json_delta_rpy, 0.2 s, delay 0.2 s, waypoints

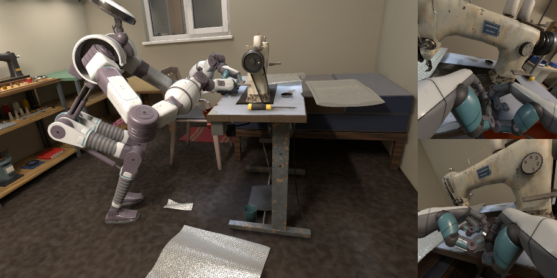R 762 -79 767, 33 70 -63, 94 -30 17, 0, tips 24 45 133, 27 72 136, 9 54 93. L 768 -78 786, -26 -67 -70, -95 32 4, 7, tips 25 -39 133, 27 -77 134, 9 -55 79. Base. Camera 522 -1602 1132, 6 92 -39, 99 -10 -8

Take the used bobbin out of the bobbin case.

{"right": {"position": {"x": -1.7, "y": -1.0, "z": 1.1}, "rotation": {"roll": 0.0, "pitch": 0.4, "yaw": 0.4}, "thumb": {"thumb_x": 0.0, "thumb_y": -0.1, "thumb_z": 0.0}, "index": {"index_x": -0.2, "index_y": -1.1, "index_z": -0.4}, "middle": {"middle_x": 0.0, "middle_y": -0.5, "middle_z": 0.4}}, "left": {"position": {"x": 0.3, "y": 0.1, "z": -0.1}, "grip": 0.00, "thumb": {"thumb_x": 0.3, "thumb_y": -10.1, "thumb_z": -3.2}, "index": {"index_x": 1.5, "index_y": 8.7, "index_z": -4.4}, "middle": {"middle_x": 0.0, "middle_y": 0.0, "middle_z": -0.1}}, "base": {"forward": 0.4, "left": -0.1, "turn_left": 0.0}}
